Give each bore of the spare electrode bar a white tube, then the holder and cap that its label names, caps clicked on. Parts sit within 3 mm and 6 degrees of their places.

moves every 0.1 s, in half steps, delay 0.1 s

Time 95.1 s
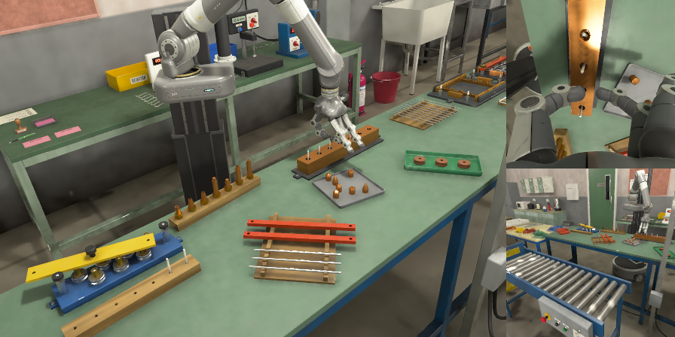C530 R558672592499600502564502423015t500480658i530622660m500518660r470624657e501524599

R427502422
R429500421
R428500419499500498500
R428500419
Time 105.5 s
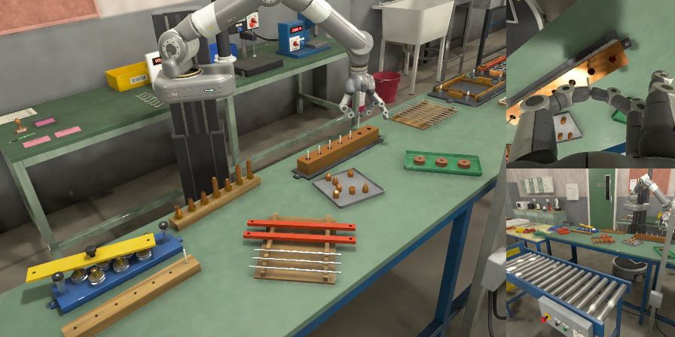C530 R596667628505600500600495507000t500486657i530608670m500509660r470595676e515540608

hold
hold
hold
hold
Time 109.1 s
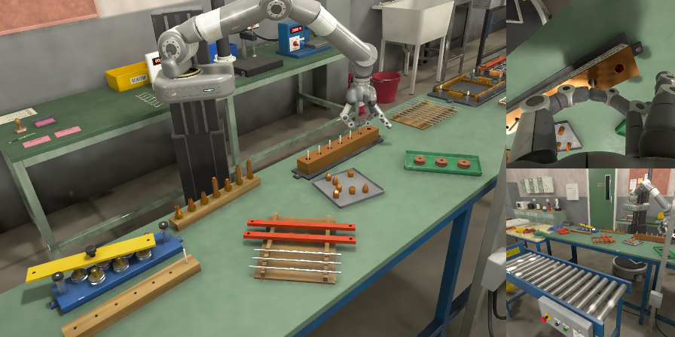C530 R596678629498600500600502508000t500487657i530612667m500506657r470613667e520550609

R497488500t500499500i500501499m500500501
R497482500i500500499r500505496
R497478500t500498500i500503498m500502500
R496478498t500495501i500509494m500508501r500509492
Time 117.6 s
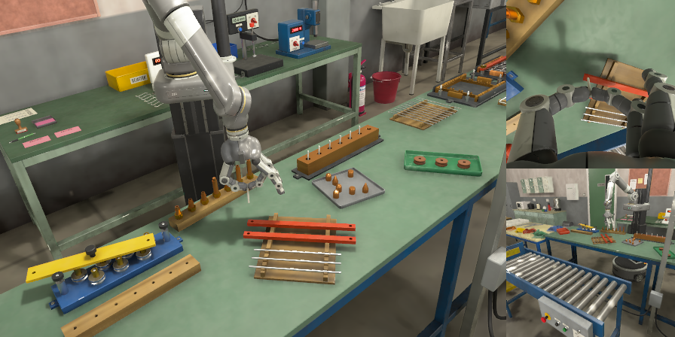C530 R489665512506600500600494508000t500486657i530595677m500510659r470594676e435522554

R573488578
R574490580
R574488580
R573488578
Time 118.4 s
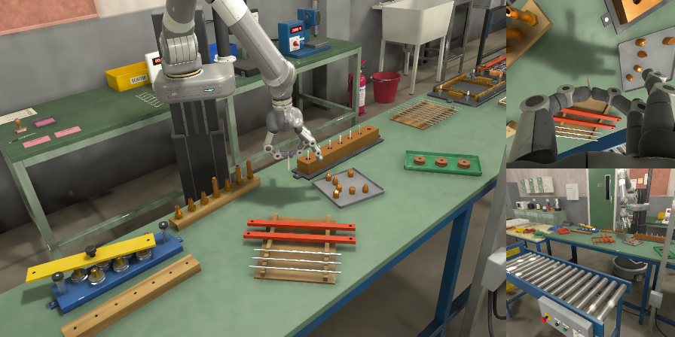C530 R522660547506600500600494508000t500486657i530595677m500510659r470594676e458514567

R573492578
R575492579
R575492579
R573494578e547510527
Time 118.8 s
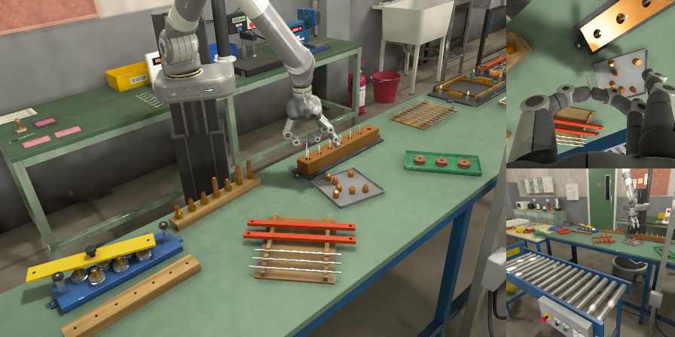C530 R537658562506600500600494508000t500486657i530595677m500510659r470594676e470514574

R571494579e547512527
R574494577e550514530
R574496580
R574496580
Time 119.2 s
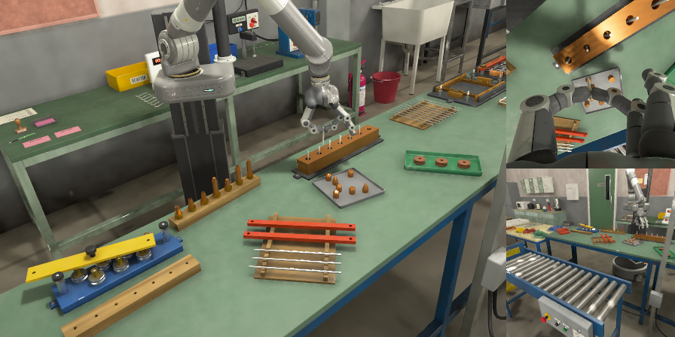C530 R556657582506600500600494508000t500486657i530595677m500510659r470594676e482516581

R573496578
R573498578
R573500578
R574502580
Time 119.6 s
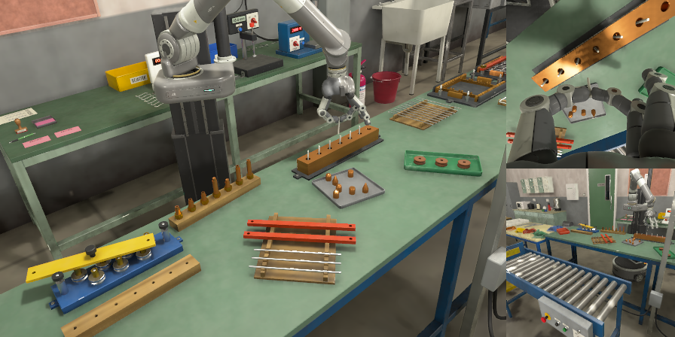C530 R572657600506600500600494508000t500486657i530595677m500510659r470594676e494521589

R574504580
R573506578
R573508578
R573512578
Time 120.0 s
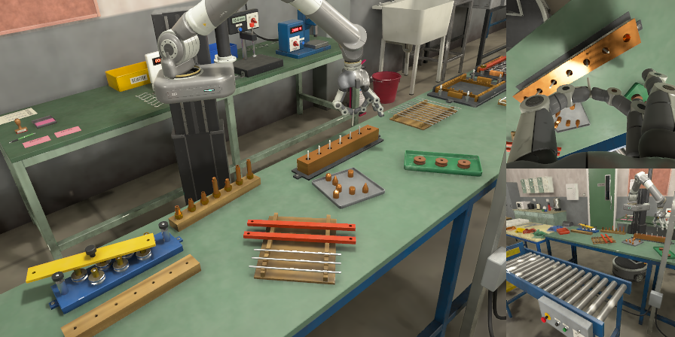C530 R589658617505600500600495508000t500486657i530595677m500510659r470594676e506529599

R571518577
R567530570
R557538560
R537538540
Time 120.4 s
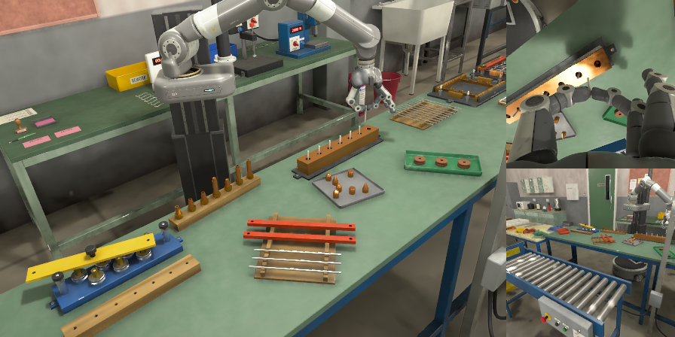C530 R605663634505600500600495508000t500486657i530595677m500510659r470594676e517543611

R517534517
R505520504
hold
hold
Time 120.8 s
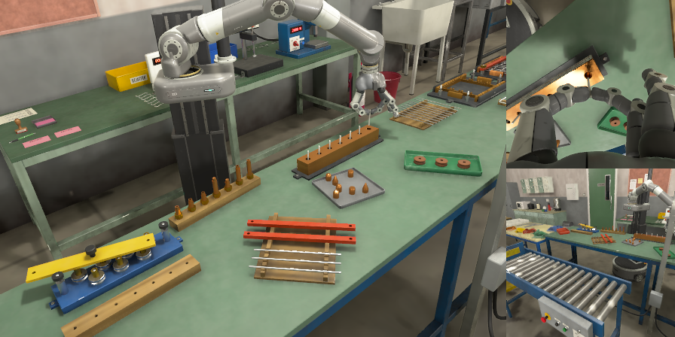C530 R609669638506600500600494508000t500486657i530595677m500510659r470594676e521551615

hold
hold
R497512500502500499500
R497524500502500496500
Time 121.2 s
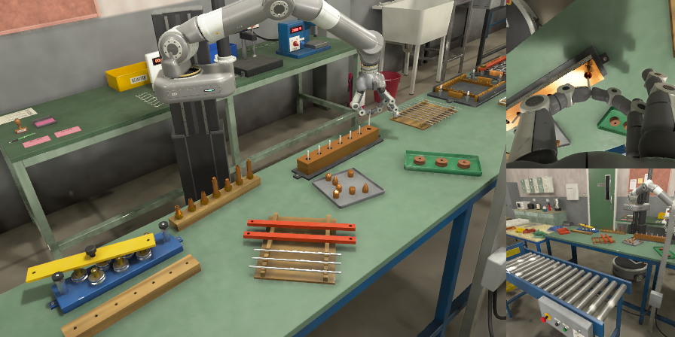C530 R608669638506600500599494508000t500486657i530595677m500510659r470594676e521551615

R497534500
R500538500
R501536502
R500528500
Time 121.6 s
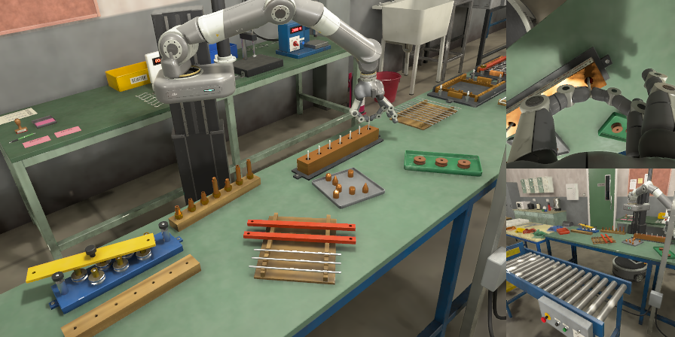C530 R608677638508600501599492508000t500486657i530595677m500510659r470594676e522555615

R499520498
R497516500
R498510501
Rt500503498m500493497
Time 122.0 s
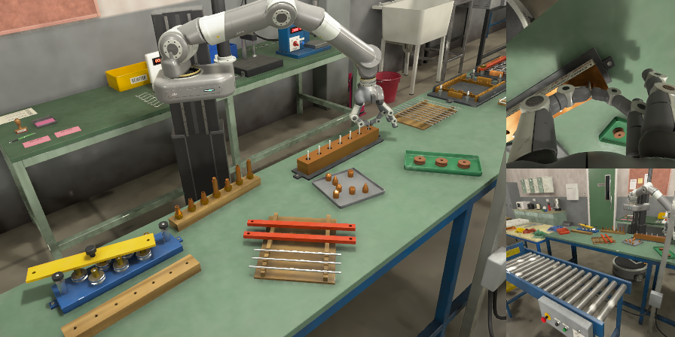C530 R608682638508600501599492508000t500487657i530595677m500510659r470594676e523558615

Rt500501499m500498499
R500498500t500499500m500501500
R500494500t500498500m500502500
R500486500t500497500m500503500
R500470500501500504500t500497500
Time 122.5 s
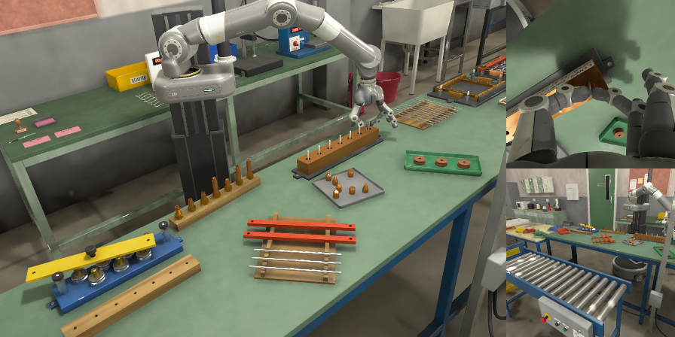C530 R608681638508600501599492508003t500485657i530595677m500512660r470594676e523558615

R500460500500500510500t500504500i500530480m500496500r500531481
R494472499498500514500
R487486500496500515500
R489498498t500504500m500496500
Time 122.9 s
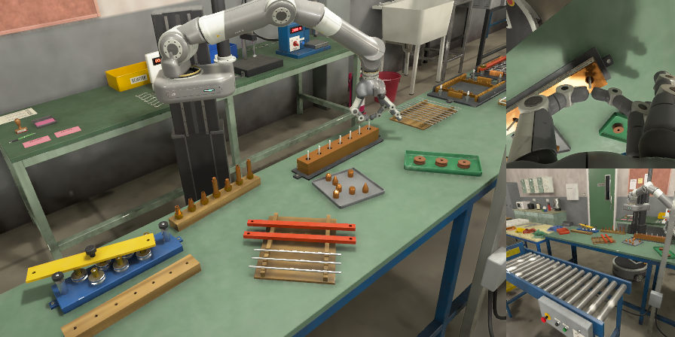C530 R608675637502600501600498508001t500486657i530617663m500510660r470618663e523557616

R497502500t500504500
R499512498t500501500i500499500m500497499r500500499
R500518500t500501499i500495505m500496498r500497503
R503522500t500501499i500493506r500495504
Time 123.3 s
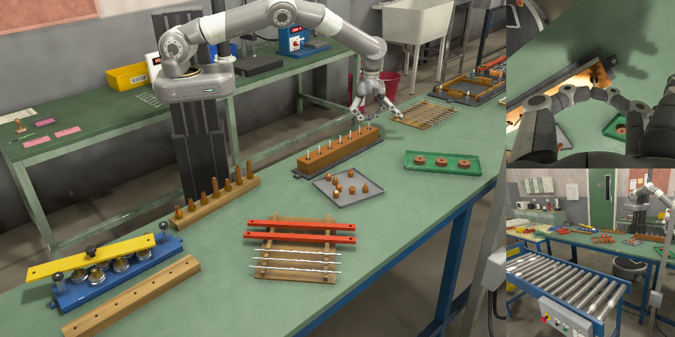C530 R606675637498600500600502508000t500489658i530624657m500509661r470624657e524559617

R503520500i500493505r500496503
Ri500494505
R497516500i500494504m500499501r500494504
Rt500501500i500495504r500494504
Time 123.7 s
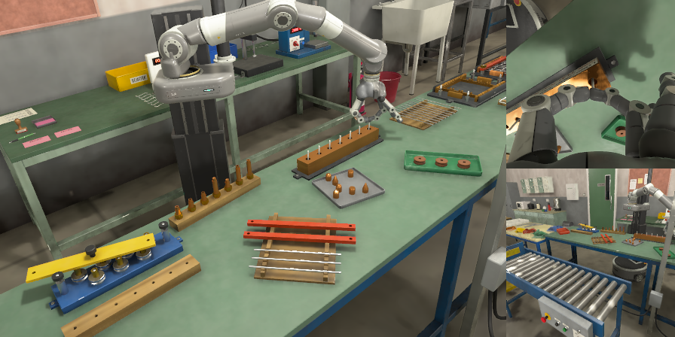C530 R607677637498600500600502508000t500488657i530616663m500506658r470618662e524561618

Rr500494504
R494514499i500498501m500500501
R494506499t500500499
R494498499i500499500r500499501
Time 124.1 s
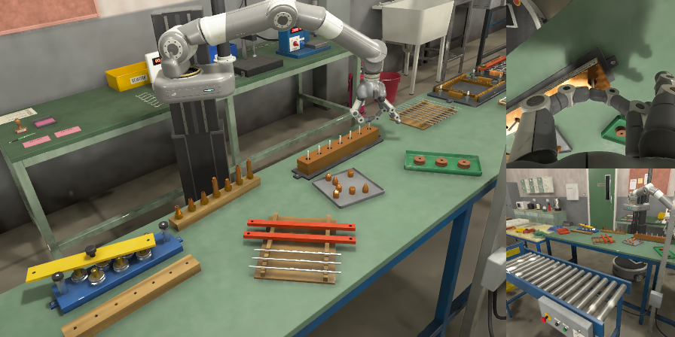C530 R607678637499600500600501508000t500488657i530611668m500507657r470612667e524561618

R494490499m500500501
R496482498
R499476498t500498500i500504498m500502500r500503498
R500476500t500494501i500509494m500508501r500509493e497490492
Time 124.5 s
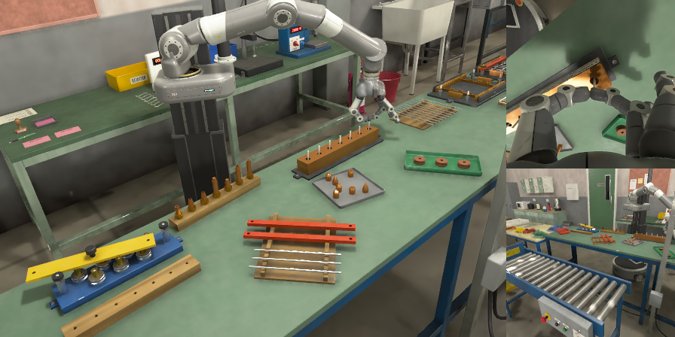C530 R606676637498600500600502508000t500487657i530610668m500508659r470611668e524558617

R498478501t500492501i500512491m500511501r500513490
R500482500i500510492
R500482500r500506495
R500484500t500499500m500501500
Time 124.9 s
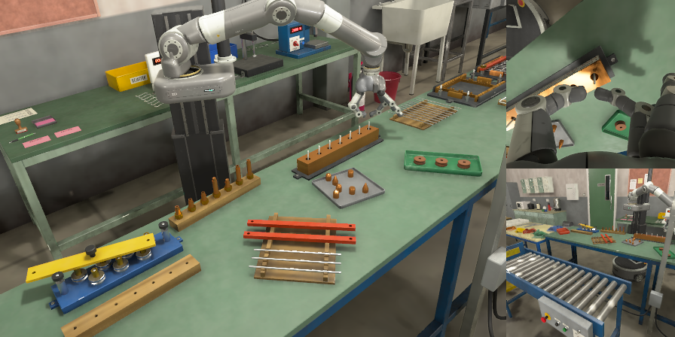C530 R606671637498600500600502508014t500480658i530622659m500517660r470623659e523556616

R500490500i500501499
hold
hold
R498500501t500501501m500499501
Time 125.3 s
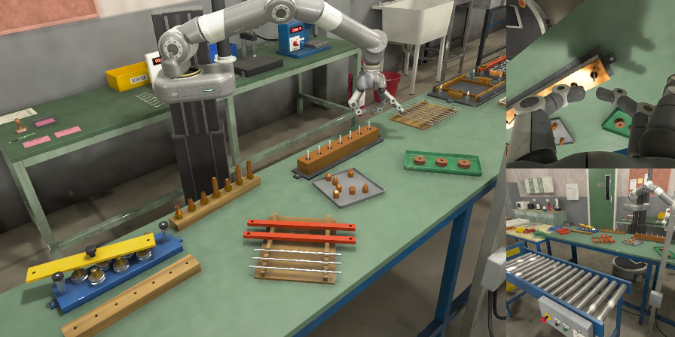C530 R606669637498600500600502508016t500479658i530624657m500519660r470625657e522554616

Rt500493509m500507508
Rt500473519m500530518
Rt500445520m500549519
Rt500439510m500556510
Rt500456501m500539501
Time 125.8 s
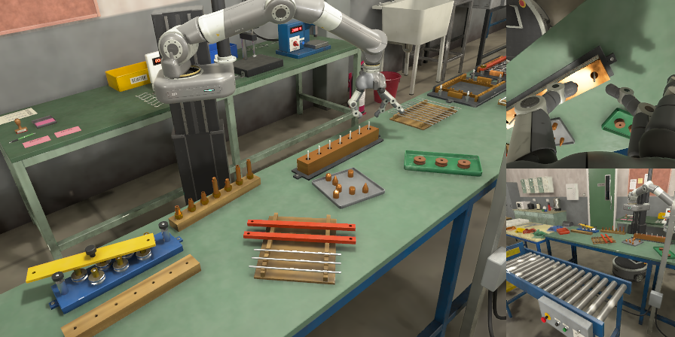C530 R606669637498600500600502508068t500455676i530625657m500546678r470625657e522554616

Rt500477496m500525496
Rt500489496
hold
R496498498t500500499m500496500
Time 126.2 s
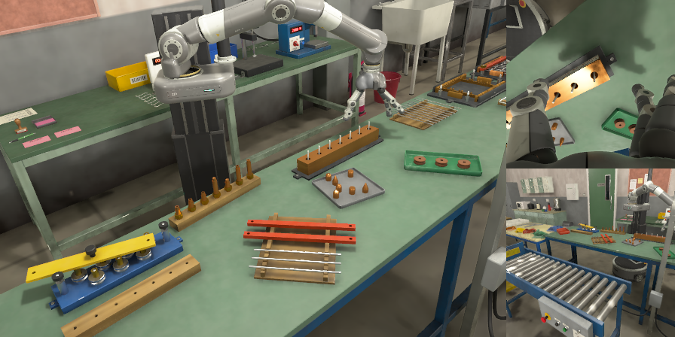C530 R606669637498600500600502508152t500412678i530625657m500587679r470625657e522554616

R486494491t500510499m500488500
R470490480t500512500m500488500
R447486462t500510499m500490499
R429486448t500508499m500489499
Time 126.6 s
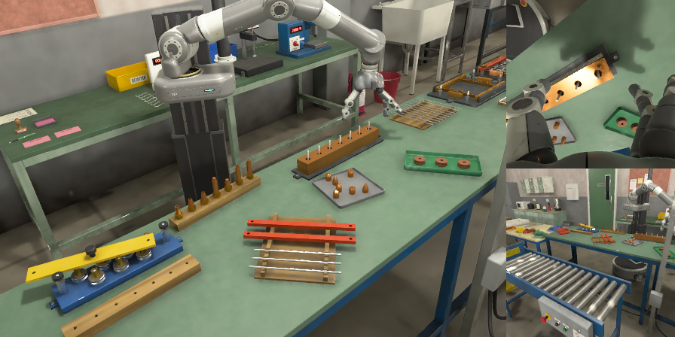C530 R603668635498600500600502508137t500418676i530625657m500579679r470625657e521550614

R419488441t500506500m500489500
R415490439501502502500t500506500m500488500
R415492439t500507500m500487500
R416492437500502500500t500508500m500488500
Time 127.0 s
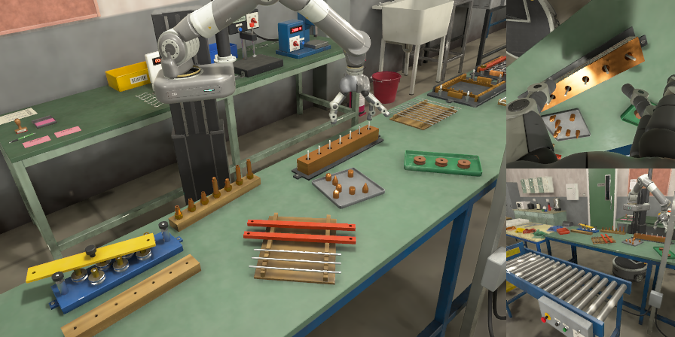C530 R586665623499600500600501508116t500426676i530625657m500566678r470625657e511535603

R416492437t500508499m500488500
R415494439500500500500t500508499m500488500
R415494439500502500500t500509500m500488500
R416494437500502500500t500509500m500488500
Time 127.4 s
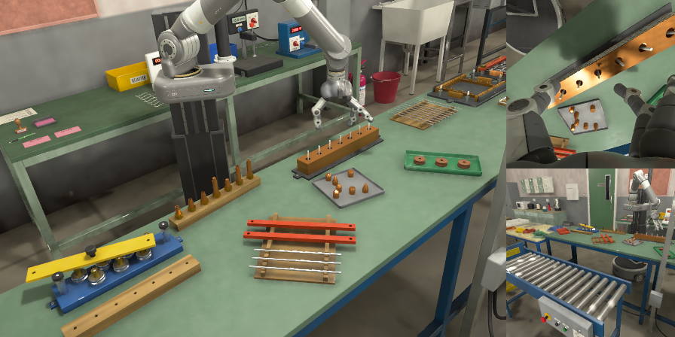C530 R567664609500600500600500507092t500435676i530625657m500551678r470625657e499524595

R416496437t500510500m500488500
R415496439500502500500t500510500m500488500
R415496439t500510500m500488500
R415496439500502500500t500512500m500488500
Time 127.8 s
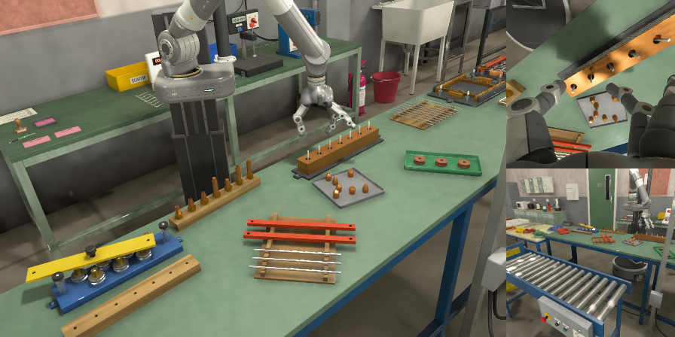C530 R548663595501600500600499506067t500446676i530625657m500536678r470625657e487515589

R415498439t500512500m500494500
R415498439500502500500t500512500m500495500
R416498440t500512500m500496500
R413498440502502499500t500512500
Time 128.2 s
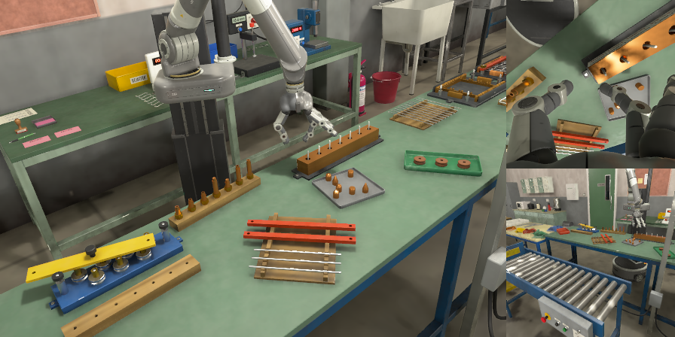C530 R529662581502600500600498504044t500458676i530625657m500526678r470625657e474509583

R413498440t500512500
R413498440499502498500t500501499m500497499e438488476
R413500443t500503499i500496503m500492498r500496503
R414500444t500502500i500500499m500501500r500500499
